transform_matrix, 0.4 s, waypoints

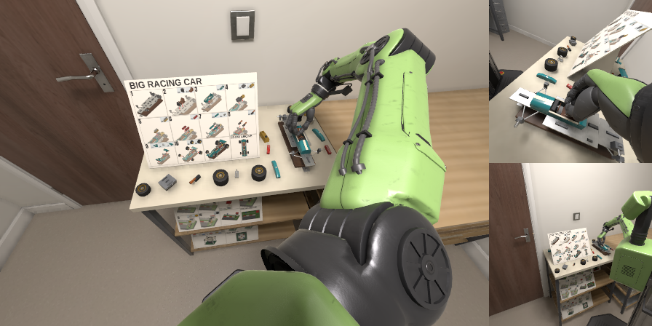R 388 -529 82, -24 12 -96, 49 87 -2, 1, tips 17 44 120, 23 56 123, 6 64 125, -10 40 63. Base. Head -38 52. Camera 109 -45 551, 49 -38 -79, -61 -79 0
matrix: -0.835 0.494 -0.241 0.388 0.481 0.869 0.116 -0.529 0.267 -0.020 -0.964 0.082; gripper: 0.001; thumb: 0.017 0.044 0.120; index: 0.023 0.056 0.123; middle: 0.006 0.064 0.125; ring: -0.010 0.040 0.063
base: 0.000 0.000 0.000
head: -0.662 0.909

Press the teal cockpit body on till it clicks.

matrix: -0.835 0.495 -0.241 0.388 0.482 0.869 0.116 -0.530 0.267 -0.019 -0.963 0.081; gripper: 0.019; thumb: 0.015 0.029 0.124; index: 0.024 0.063 0.125; middle: 0.006 0.064 0.126; ring: -0.010 0.040 0.066
